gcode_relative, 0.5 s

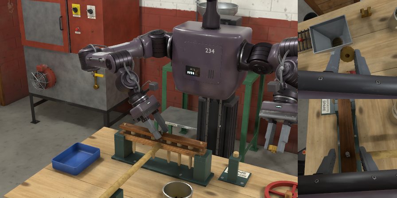R 472 0 1000, -1 64 -77, 100 1 0, 48. L 568 392 1097, 57 1 -82, -30 -93 -22, 27. Base. Camera 1561 558 1631, -81 -45 -38, -49 87 0

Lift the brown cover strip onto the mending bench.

T1 G91 G1 X0.0 Y-0.4 Z-3.1 A0.0 B0.0 C0.0 S8.0
T2 G91 G1 X0.0 Y0.0 Z0.0 A0.0 B0.0 C0.0 S0.0
